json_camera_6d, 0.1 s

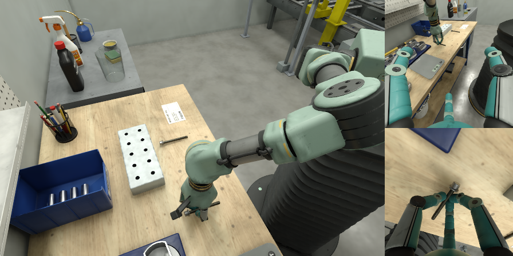R 12 235 651, -5 69 72, -35 -69 63, 4, tips 0 -14 146, 6 5 145, -6 5 145. L 441 243 369, -75 -17 64, 45 -84 31, 142, tips 0 82 147, 71 -41 147, -71 -41 147. Camera 672, 0 -68 -73
{"right": {"position": [0.012, 0.235, 0.651], "rotation": [-0.935, 0.221, -0.278, -0.351, -0.688, 0.635], "gripper": 0.004, "thumb": [0.000, -0.014, 0.146], "index": [0.006, 0.005, 0.145], "middle": [-0.006, 0.005, 0.145]}, "left": {"position": [0.441, 0.243, 0.369], "rotation": [-0.483, -0.519, -0.705, 0.449, -0.838, 0.309], "gripper": 0.142, "thumb": [0.000, 0.082, 0.147], "index": [0.071, -0.041, 0.147], "middle": [-0.071, -0.041, 0.147]}}

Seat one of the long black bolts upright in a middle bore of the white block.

{"right": {"position": [0.013, 0.229, 0.646], "rotation": [-0.935, 0.222, -0.277, -0.351, -0.689, 0.634], "gripper": 0.000, "thumb": [0.000, -0.001, 0.139], "index": [-0.006, -0.004, 0.137], "middle": [0.007, -0.005, 0.136]}, "left": {"position": [0.441, 0.243, 0.369], "rotation": [-0.483, -0.519, -0.705, 0.449, -0.839, 0.309], "gripper": 0.142, "thumb": [0.000, 0.082, 0.147], "index": [0.071, -0.041, 0.147], "middle": [-0.071, -0.041, 0.147]}}
